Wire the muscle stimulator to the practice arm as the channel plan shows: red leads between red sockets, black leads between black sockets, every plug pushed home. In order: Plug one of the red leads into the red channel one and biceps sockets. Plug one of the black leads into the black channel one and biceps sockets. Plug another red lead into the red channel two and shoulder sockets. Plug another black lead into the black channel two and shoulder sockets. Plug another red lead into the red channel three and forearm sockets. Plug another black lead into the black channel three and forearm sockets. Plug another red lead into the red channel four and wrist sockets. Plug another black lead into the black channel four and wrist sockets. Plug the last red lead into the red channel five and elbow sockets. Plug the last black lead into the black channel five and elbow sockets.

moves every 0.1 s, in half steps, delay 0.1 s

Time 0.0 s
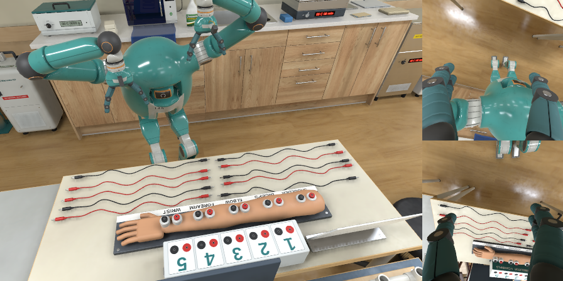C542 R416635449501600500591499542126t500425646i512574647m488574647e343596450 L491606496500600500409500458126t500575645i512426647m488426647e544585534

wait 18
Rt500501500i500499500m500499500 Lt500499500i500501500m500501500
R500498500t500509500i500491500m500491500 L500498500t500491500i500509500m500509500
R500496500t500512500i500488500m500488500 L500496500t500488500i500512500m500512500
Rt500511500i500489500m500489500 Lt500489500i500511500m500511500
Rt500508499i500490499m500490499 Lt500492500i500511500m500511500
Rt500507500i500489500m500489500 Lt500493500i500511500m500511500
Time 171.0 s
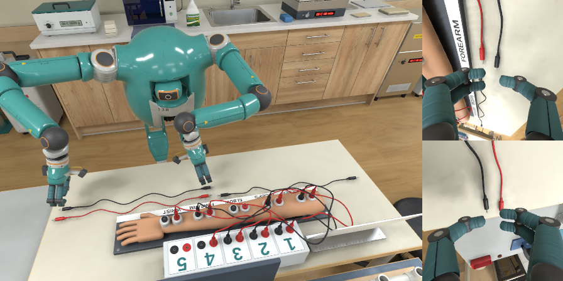C542 R370679371482595475517478404022t500480629i512519631m488519631e326597431 L491679395526595482482523596021t500519629i512481630m488481630e539627444

R500502500 L500502500
R500514500e506496494 L498512499
R500528500499498502500e506504490 L497526498500502500500
R500542500 L496542495
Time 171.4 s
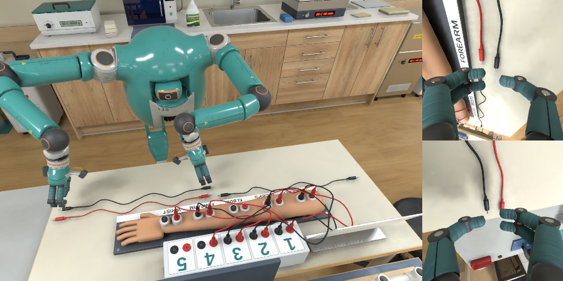C542 R370681372482595475517478404022t500480629i512519631m488519631e327596430 L490681395526595482482523596021t500519629i512481630m488481630e539628444

R499554502 L496552495500502500500
R499550502500498500500 L497550498
R501538503 L498536499500502500500
R501526503 L499524502
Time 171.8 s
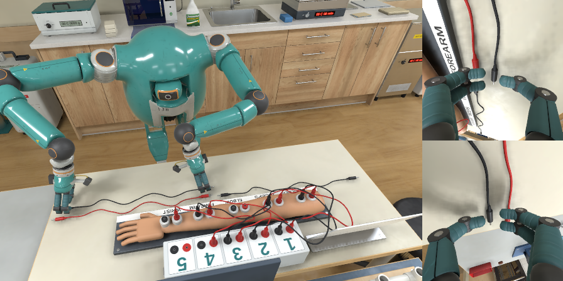C542 R370691372482595474518477404022t500480629i512519631m488519631e328600428 L490691394526595482483522596021t500519629i512481630m488481630e537632444

R502516501 L499514502
L498506499
R500502500
hold
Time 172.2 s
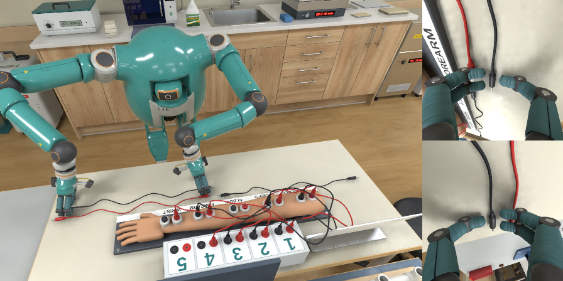C542 R370694372482595474518477404022t500480629i512519631m488519631e329602427 L490693394526595482484522596021t500519629i512481630m488481630e537634445

hold
R500502500 L500502500
R498506499t500501500 L503506499
Rt500506500i500495500m500495500 L503508499t500495500i500505500m500504500
Rt500505501 Lt500496500
Ri500495500m500495500 Li500505500m500505500
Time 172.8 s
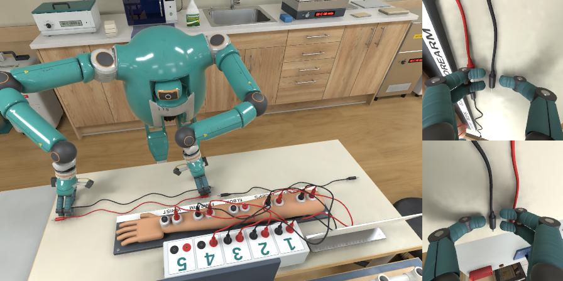C542 R370694372482595474518477404019t500482629i512518631m488518631e329602427 L490694394526595482484522596020t500518629i512482630m488482630e537634445

Rt500503501i500495500m500495500 Lt500497500i500505500m500505500
Rt500503500i500495500m500495500 Li500505500m500504500
R499504497t500503500i500495500m500495500 Lt500497500i500505500m500505500
Rt500503500i500495500m500495500 Lt500497500i500505500m500505500
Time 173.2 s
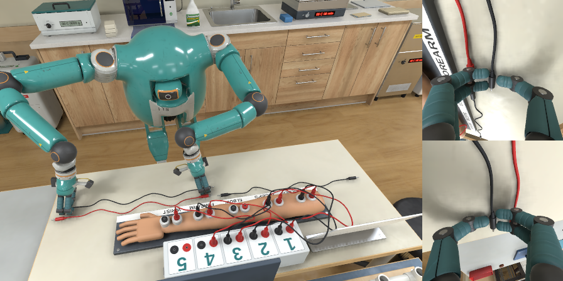C542 R370695372482595474519478404008t500486629i512512631m488512631e329602427 L490694394526595483484522596009t500514629i512488631m488487630e537635445

Rt500499501i500495500m500500499 Lt500497500i500505500m500505500
R499506497t500502499i500498499m500497498 Lt500499499i500502499m500502499
Rt500509495i500493495m500491495 L500506500t500493496i500506496m500506496
Rt500514491i500489492m500487493 L503508499t500486492i500511493m500512493
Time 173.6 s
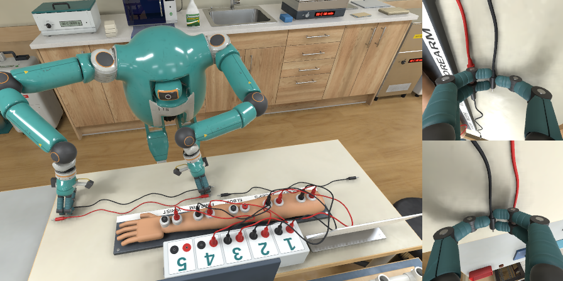C542 R370695372482595474518477404005t500487629i512508631m488511631e329603427 L490694394526595482484522596005t500513629i512491631m488490631e537635445

R498508499t500515490i500488492m500486492 L503508499t500485490i500513492m500514492
hold
hold
L503510499i500512493
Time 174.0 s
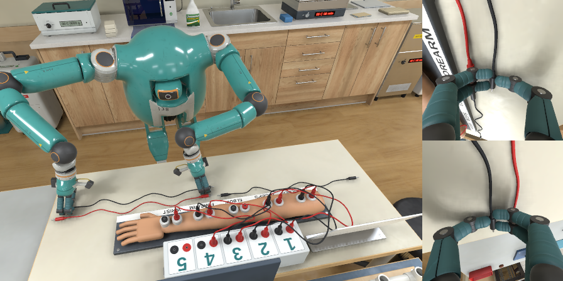C542 R370695372482595474519477404004t500488629i512508630m488511631e329603427 L490694394526595482484523596004t500512629i512492630m488489630e537635445

Rm500485492
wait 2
R499502497 L501502498
R499490497 L501492498
R504470498501500498500 L501470498497498501500
R508448498500502496500t500514491i500489494m500486492 L501444498495496504500t500486491i500511493m500513493
R519430495500502488500t500511494i500492496m500488494 L502424497490490508500t500489493i500509495m500511495
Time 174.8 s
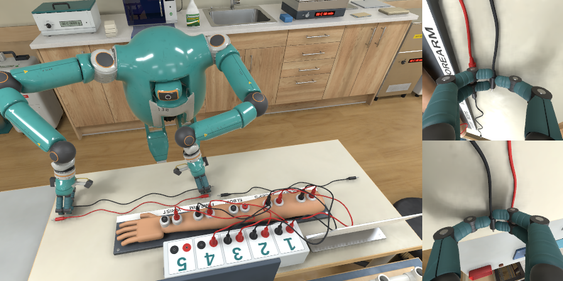C542 R370692371482595474518478404004t500488629i512507630m488511631e328601427 L490692393526595482483523596004t500512629i512493630m488489631e537634445

R529418487502502482500 L502410492483486513500
R538410483502502478500t500512493i500492495 L504398490478480517500
R545404480502504473500 L505392489474476519500t500488493e533460508
R547402480502504471500 L506390487473476521500e531458507
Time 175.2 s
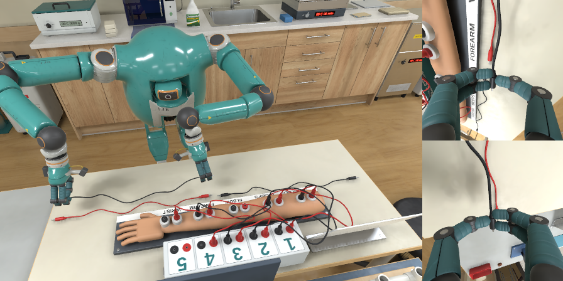C542 R376675369493597475514476404004t500488630i512507630m488510632e327595431 L490673392520594473471532590004t500513629i512493631m488490631e543627446

R549402481502504471500 L506392487472476523500e525464508
R550406479503504472500 L506402487472476523500e523474509
R553408478502504471500 L507416485470474522500e518480509
R562430475503502469500 L506446483469472523500
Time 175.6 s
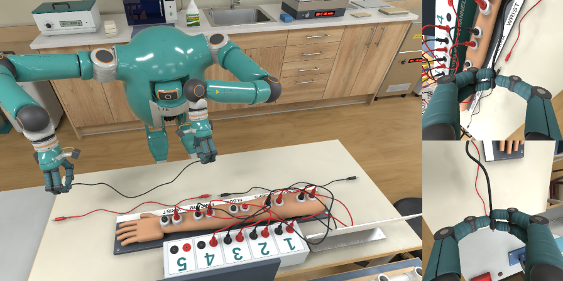C542 R387654365513596477506476403004t500488630i512507630m488510632e327591432 L491650389511589456450543575004t500512630i512493631m488490631e548619448

R572446471502504466500 L506466478468472525500
R586472466503504464500 L507490476468472525500
R596490462501504463500 L508500475465470526500
R601502461501504463500t500513492i500491495m500487493e533526454 L507504476465470526500
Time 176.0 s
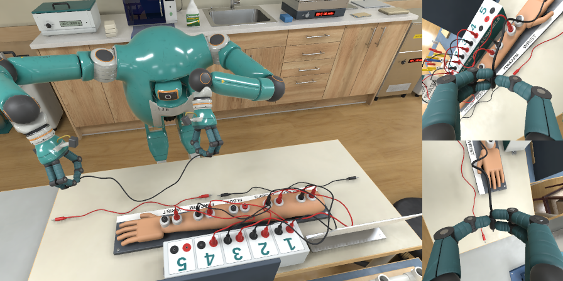C542 R403641360536591478498477403004t500488630i512507630m488510632e331592427 L492641384507578438429547552004t500512630i512493631m488490631e552622450

R604502460501504463500e536526456 L507502476465470526500
R604502460502506462500t500514491i500489494m500486492 L506504475465470526500
R603506462502506462500t500516489i500488493m500485491 L506504475464472528500
R603506462502504462500t500517488i500487492m500484490 L506506475464472528500
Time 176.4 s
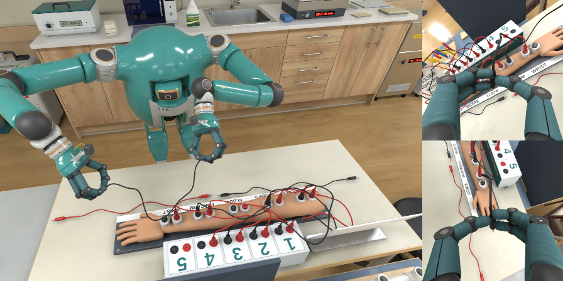C542 R426641351558578478489482402004t500488630i512507631m488510632e339598417 L494641379509562422411541522004t500512630i512493631m488490631e553631454

R604504460501504463500 L506504475465470526500e486544508
R606504461501504463500 L504502474465470526500t500487492i500510494m500512493
R606506461502506462500 L507500474465470526500t500488493m500511494
R603508462502506462500e565558467 L508500472468472525500t500487492m500512494
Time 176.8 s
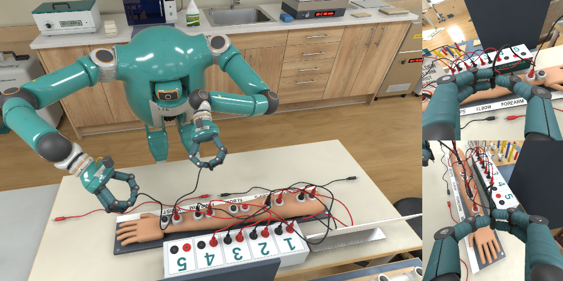C542 R449642343577560478482488402003t500488630i512507631m488510632e350609408 L495641373516542411403524494004t500512630i512493631m488490631e550641456

R600512463500504465500 L505500473470474522500t500488492m500511494e455558505
R596526465501504468500 L505502477476480516500e451564512
R593540467502504471500 L505508484484486511500t500487491m500512493e458556514
R584552469500504477500 L504508493491492506500t500488492m500511494e474536512
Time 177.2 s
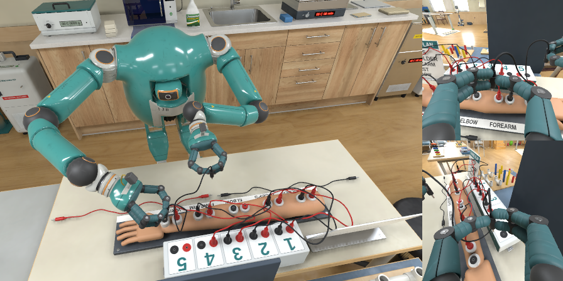C542 R471644335589539477476496403003t500488630i512507631m488510632e366622402 L497641367528527408404505473004t500512630i512493631m488490631e541653457

R573558472500504481500 L501510498e485524509
R555552480499502486500 Le491512506
R536544487499502490500
R518528494t500516489i500488492m500485491
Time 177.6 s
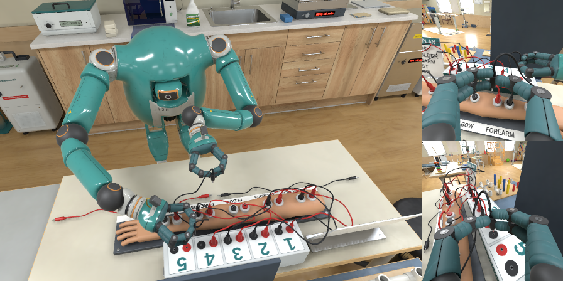C542 R487655330593525475474501403003t500488630i512507631m488510632e384637402 L497643366530524408405501469004t500512630i512493631m488490631e537659459

R507516500t500513492i500491494m500488493
R500506500
hold
hold
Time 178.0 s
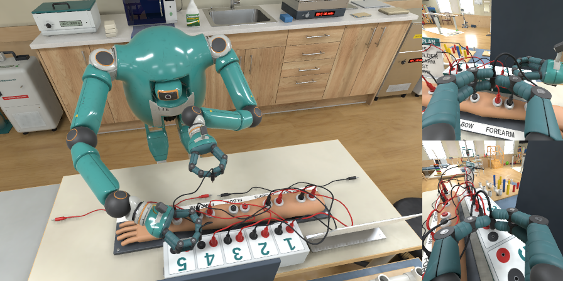C542 R489659329594523474474501404003t500488630i512507631m488510632e388640403 L497642366530524408405501469004t500512630i512493631m488490631e537659459

hold
R500504500501500498500
R502510501
R504518500503500499500
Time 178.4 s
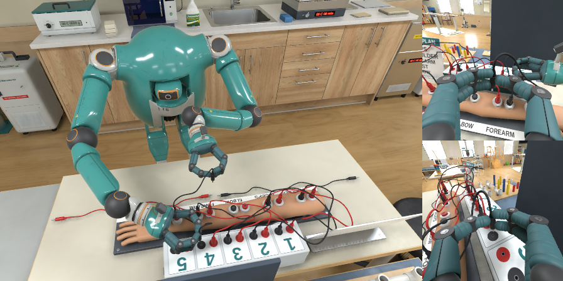C542 R489660329594523474473501404003t500488630i512507631m488510632e388641403 L497642366530524408405501469004t500512630i512493631m488490631e537659459

R504520500503500499500
R503520499
R501516498
R503514499501500498500
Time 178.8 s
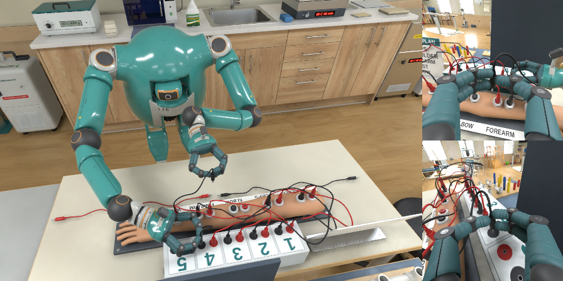C542 R490664329594523475473503404003t500488630i512507631m488510632e390643404 L497642366530524408405501469004t500512630i512493631m488490631e537659459

R502516501
R500514500
R500514500t500513491i500490494m500487493
Rt500515490i500489493m500486492
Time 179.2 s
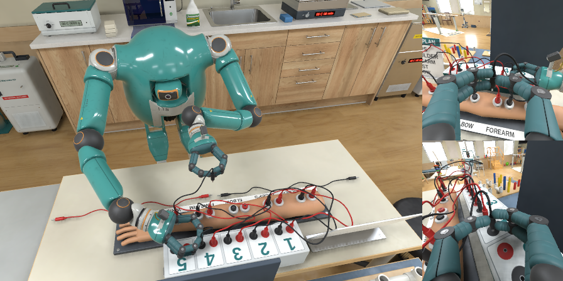C542 R490666329594522475473503404003t500488630i512507631m488510632e392644404 L497642366530524408405501469004t500512630i512493631m488490631e537659459

Rt500516489i500488492m500485491
Rt500517488i500487491m500484490
hold
Rt500519486i500485490m500482489
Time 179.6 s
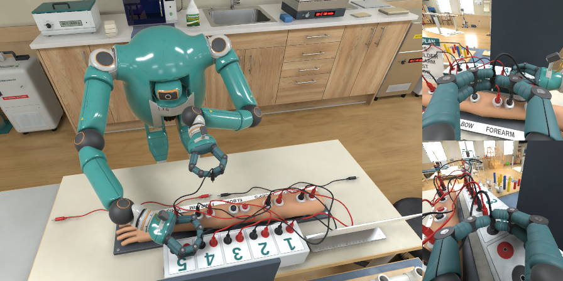C542 R490667329594522475473503404003t500488630i512507631m488510632e392645405 L497642366530524408405501469004t500512630i512493631m488490631e537659459

R500510500t500521483i500483488m500480487
R500516500t500522483
R500522500
R499528502m500479487
R499534502501500503500
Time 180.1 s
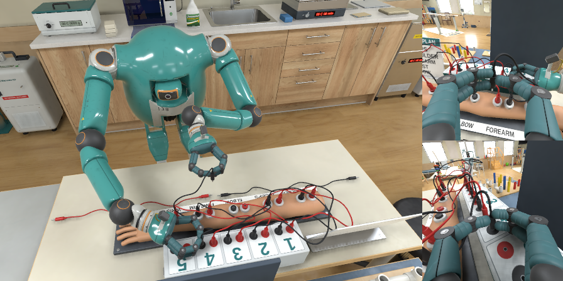C542 R490667329594521475473503404003t500488630i512507631m488510632e393645405 L497642366530524408405501469004t500512630i512493631m488490631e537659459

R499540502
R500532500
R500534500
hold
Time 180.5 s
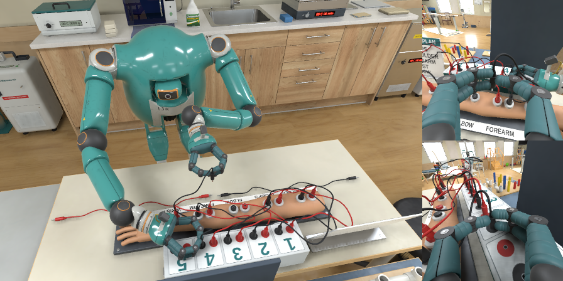C542 R490669329594521475473503404003t500488630i512507631m488510632e394646405 L497642367530524408405501469004t500512630i512493631m488490631e537659459

hold
R500524500
R500516500502500501500
R500506500
R500498500500500500500
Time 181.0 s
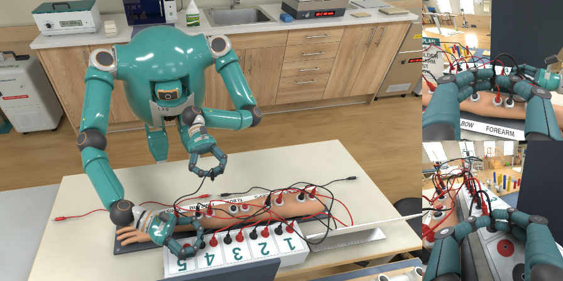C542 R490669329594521475474503404003t500488630i512507631m488510632e394646405 L497643366530524408405501469004t500512630i512493631m488490631e537659459

R502496501
hold
hold
hold
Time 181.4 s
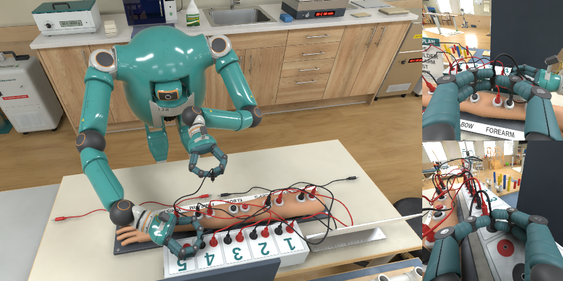C542 R490669329594522475473503404003t500488631i512507631m488510632e393646405 L497642366530524408405501469004t500512630i512493631m488490631e537659459

Ri500483488
Rt500516488i500489492m500486491
Rt500503495i500502497m500498496
Rt500494499i500511499m500507498
R500498500t500491500i500512500m500509499
Rt500491501i500511501m500509500
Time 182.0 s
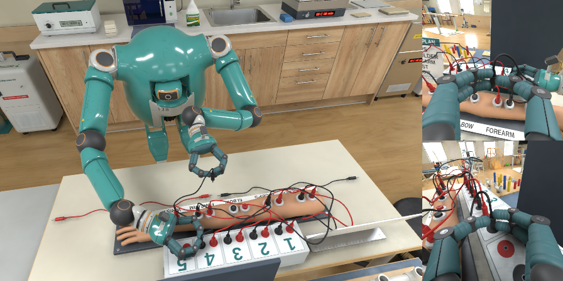C542 R490668329594521475474503404006t500487629i512509629m488511630e393646405 L497642366530524408405501469004t500512630i512493631m488490631e537658459

Rt500495500i500505501m500505500
Rt500499500m500501500
Rt500501500
hold
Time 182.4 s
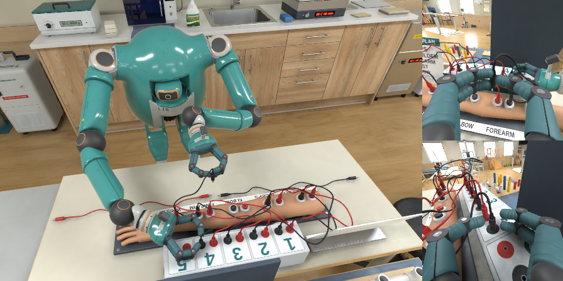C542 R490668329594521475474503404022t500479629i512519630m488519630e393646405 L497642366530524408405501469004t500512630i512493631m488490631e537659459

hold
R496502502
R491498504
R479488504
R470474507
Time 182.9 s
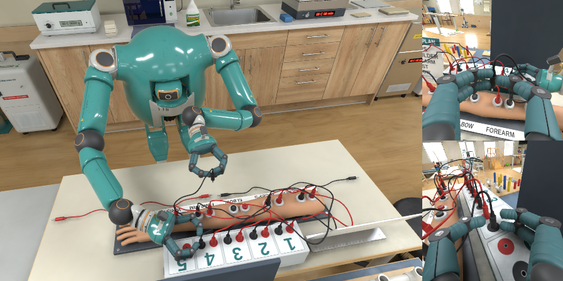C542 R489668329594521475474503404021t500480630i512519631m488519630e392646405 L497642366530524408405501469004t500512630i512493631m488490631e537659459

R466450510502500501500e440472491
R463428510501500503500 L498500499
R453416511498498511500 L489500495
R440422517499496521500 L475504492
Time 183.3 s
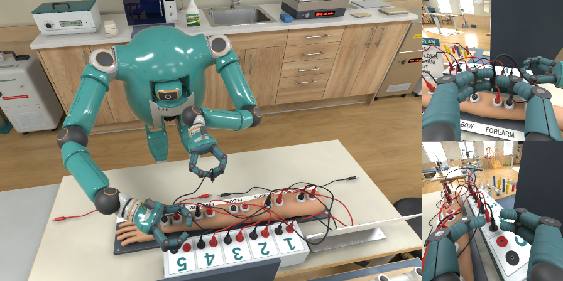C542 R481655331594523475473502404021t500480629i512519631m488519630e380641404 L497642366530524408405501469004t500512630i512493631m488490631e536659459

R422430520498496529500 L451504484
R407450525499494537500 L430506476
R396466528497494543500e426402513 L414506468e413506473
R392478528497494547500 L407510464e406500473
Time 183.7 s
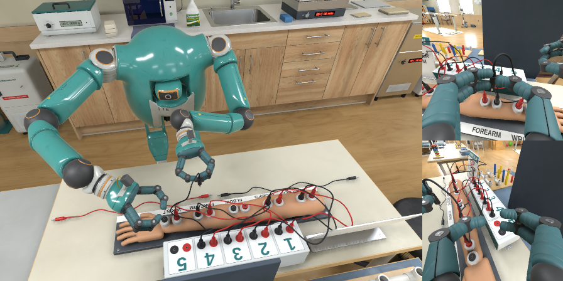C542 R463643336587544477477495403021t500480630i512519631m488519630e362622403 L485643362530524408405501469004t500512630i512493631m488490631e528659455

R391488529498494550500 L408518467e416492477
R390492531498492553500 L417528471t500487491m500512493e419498490
R389496533498492553500 L432544477t500488492m500511494e426514506
R390496531497492552500 L448556482t500487491m500512493e443516512
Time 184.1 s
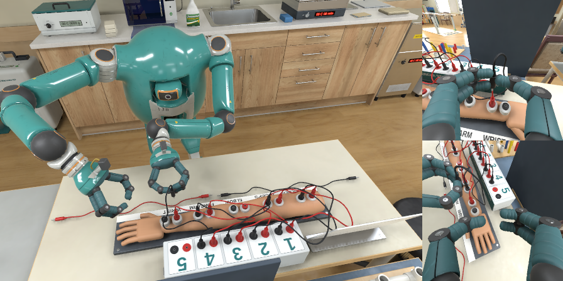C542 R439641342566572479485484402021t500480630i512519631m488519630e350605408 L467648354530524408405501469004t500512630i512493631m488490631e508658450

R398498529496494549500 L465556488t500488492m500511494e459520517
R409496526497494543500 L481546493e469520521
R434498520499496532500 L492532498e483516516
R458498512499498521500 L498514499
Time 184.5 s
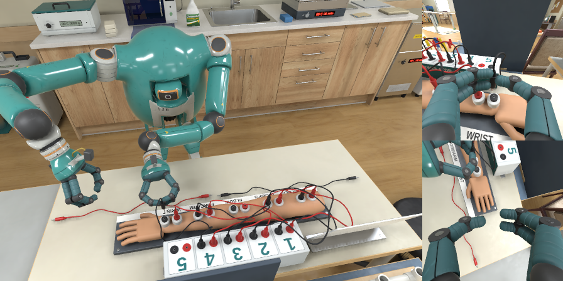C542 R417641348540589478496478402021t500480630i512519631m488519630e343596414 L460659352530524408405501469004t500512630i512493631m488490631e498662453

R481502505500498512500
L500502500
hold
hold
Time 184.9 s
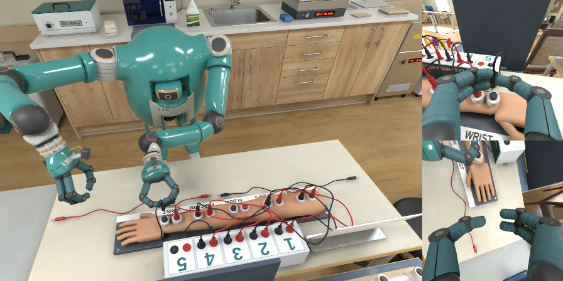C542 R413641349533592478499478403021t500480630i512519631m488519630e342594415 L460660352530524408405501469004t500512630i512493631m488490631e497663454

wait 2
L501506498497500501500
L500514496e491510511
L500522496498500503500e486514515
L498524496498500503500e486514515
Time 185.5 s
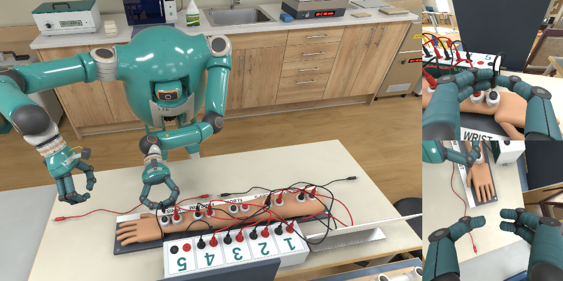C542 R413641349533592478499478403021t500480630i512519631m488519630e342594415 L460662351530523407405500469004t500512630i512493631m488490631e497664455

L500524496496500502500
L499520495
R500498500 L500518496
L499516497
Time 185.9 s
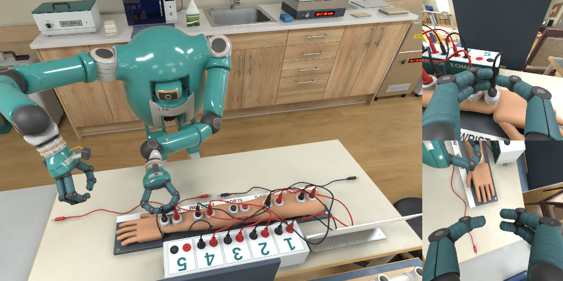C542 R413641349533592478499478403021t500480630i512519631m488519630e342594415 L460667350530521407405498469004t500512630i512493631m488490631e495666457

L500514500
L502516501t500487491m500512493
Lt500485490i500511493m500513492
Lt500484489i500513492m500514491
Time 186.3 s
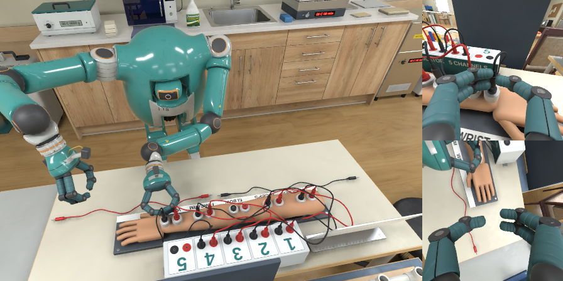C542 R413641349533592478499478403021t500480630i512519631m488519630e342594415 L460669350529521407405498469004t500512630i512493631m488490631e495667458

Lt500483488m500515491
hold
Lt500481486i500515490m500517490
L503510499t500479484i500517489m500519488
L503514499t500478483i500517488
L503522499i500518488
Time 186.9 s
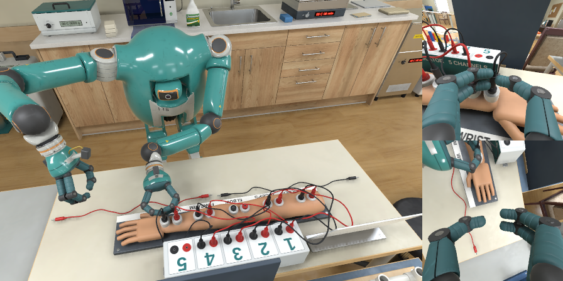C542 R413641349533592478499478403021t500480630i512519631m488519630e342594415 L460669350529521407405498470004t500512630i512493631m488490631e495667458

L503530499
L503536499
L504538498m500520487
L503536499504498500500
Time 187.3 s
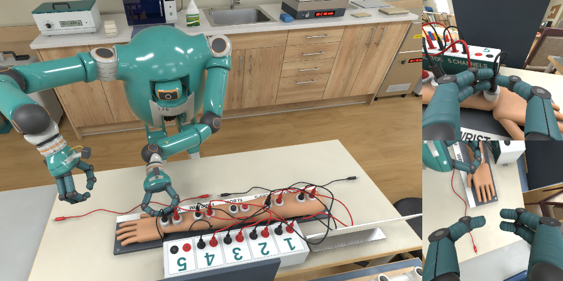C542 R413641350533592478499478403021t500480630i512519631m488519630e342594415 L460670350529520406405497470004t500512631i512493631m488490631e494667459

hold
hold
hold
hold
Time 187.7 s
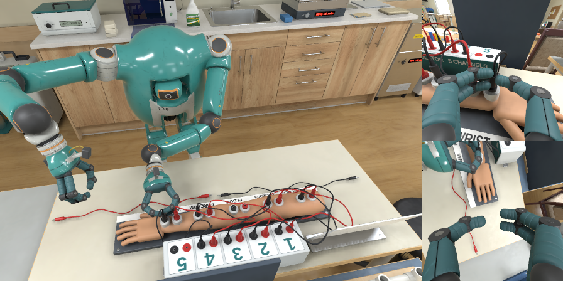C542 R413641350533592478499478403021t500480629i512519631m488519630e342594415 L460670350530519406405497469004t500512631i512493631m488490631e494667459

L503526499504500500500
L503518499502500501500
L501508498500500500500e494508510
L500500500498500499500e489508510
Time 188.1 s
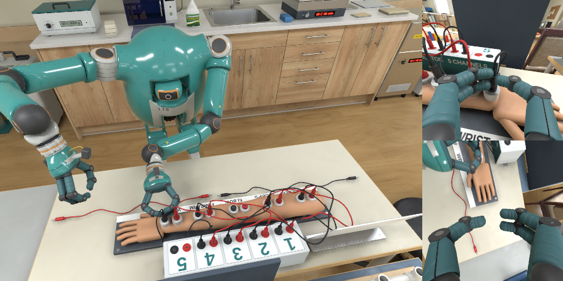C542 R413641349533592478499478403021t500480630i512519631m488519630e342594415 L460670350529519406405497470004t500512631i512493631m488490631e494667459

L500498500e493504507
hold
Li500517488m500519488
Lt500481486i500515490m500517490
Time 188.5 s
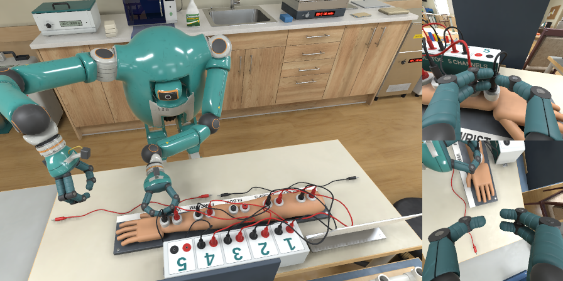C542 R413641349533592478498478403021t500480630i512519631m488519630e342594415 L460670350529519406405498470004t500512631i512493632m488490631e493669460

R497502501
R488502504501500503500 Lt500487490i500509493m500511493
R476502509499500509500 Lt500498496i500497497m500500498
R454502514498498518500 Lt500506499i500489499m500492499
R434502520498496527500 Lt500508500i500488499m500491499
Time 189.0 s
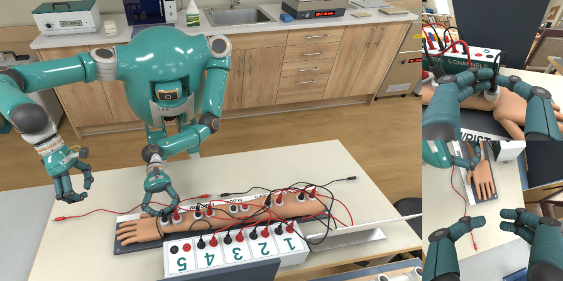C542 R411641350531593478499477403021t500480630i512519631m488519630e341593416 L460670350529519406405498470004t500512630i512493631m488490631e493669460

R417504524499496532500 L501502503t500509501i500490501m500491500
R412510526500496535500 L500502507t500504500i500495501m500496501
R417528524498496534500 L497494517
R427548523498496529500 L492482525
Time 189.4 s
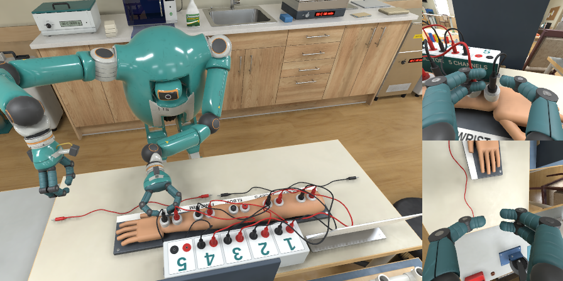C542 R394642355511597477507476403021t500480630i512519631m488519630e336591422 L460669351529518406405497470022t500520630i512481630m488481630e493669460

R438570521500498523500 L491460530t500499500i500501500
R448584515498498518500 L493438531503502499500
R454594514500498516500 L500424526508506495500e511494490
R456596515501498514500 L508418521513510489500e518484478
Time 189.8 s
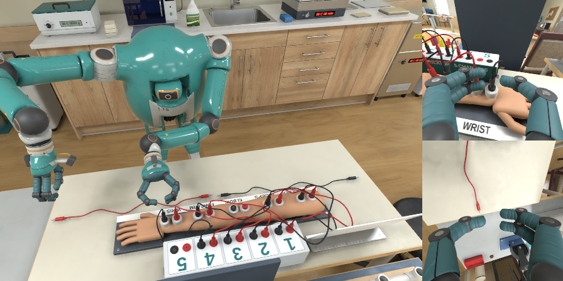C542 R380656359494597476513477404021t500480630i512519631m488519630e331592426 L458661357528519406404498471022t500520629i512481631m488481631e493670462

R461590514499498513500 L517422518520518482500e526480473
R465578511498498511500 L526436518528524477500e534476471
R476558509499498509500 L528454519533526473500e537474471
R485536505 L528470519534528471500e537470471
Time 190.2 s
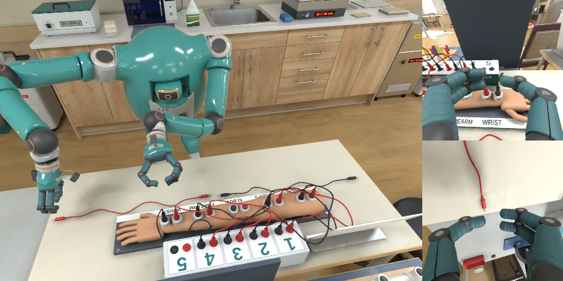C542 R370675361484596475517478404021t500480629i512519631m488519630e330596427 L461645362520530407402513484021t500519629i512482631m488481631e499667457

R492516502 L526486518536530472500
L526492518536530472500
R500500500 L525498520536530472500
L526498518534530471500
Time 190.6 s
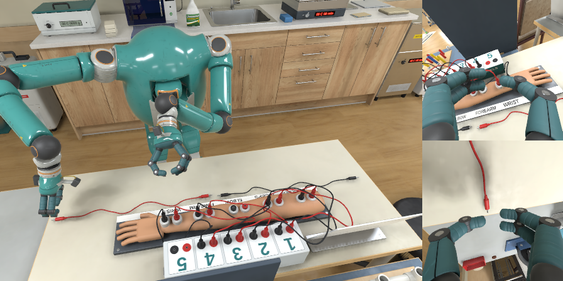C542 R368679362482595475518478404021t500480630i512519631m488519630e329597427 L466641366509551414406534510021t500519629i512482631m488481631e506661452

L525498517534528471500
L525498517536528472500
L525500517536530472500
L525506517536530472500e524456477
